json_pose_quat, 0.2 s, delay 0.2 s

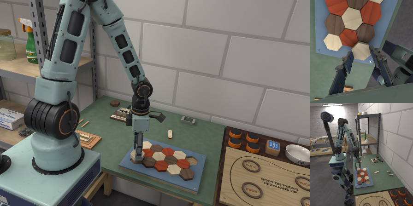R 280 -157 56, -1 1 -100, -86 -50 1, 51. Base. Camera -383 -426 657, 84 27 -47, 35 -93 8
{"arm": {"position": [0.280, -0.157, 0.056], "rotation": [0.000, 0.867, -0.498, -0.006], "gripper": 0.051}, "base": [0.000, 0.000, 0.000]}

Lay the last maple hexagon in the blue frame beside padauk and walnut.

{"arm": {"position": [0.281, -0.156, 0.047], "gripper": 0.043}}
